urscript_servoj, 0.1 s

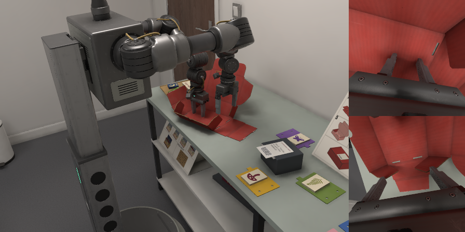R joints 92 4 -120 80 -63 12 61, 529 -83 98, -8 -2 -100, 96 27 -9, 110. L joints 81 7 -119 88 -60 -8 8, 476 82 15, 1 0 -100, -28 96 0, 50. Torso joints 805. Base. Camera -273 -1158 809, 39 78 -48, 87 -48 -8
servoj([1.6102, 0.0670, -2.0991, 1.3882, -1.1034, 0.2090, 1.0642]) # right
rq_move(1) # right
servoj([1.4219, 0.1206, -2.0797, 1.5411, -1.0409, -0.1379, 0.1318]) # left
rq_move(140) # left
set_torso([0.805])
set_base([0.000, 0.000, 0.0000])

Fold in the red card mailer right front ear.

servoj([1.5974, 0.0692, -2.1011, 1.4027, -1.1072, 0.2034, 1.0743]) # right
rq_move(0) # right
servoj([1.4127, 0.1195, -2.0839, 1.5298, -1.0350, -0.1344, 0.1245]) # left
rq_move(139) # left
set_torso([0.804])
set_base([0.000, 0.000, 0.0001])
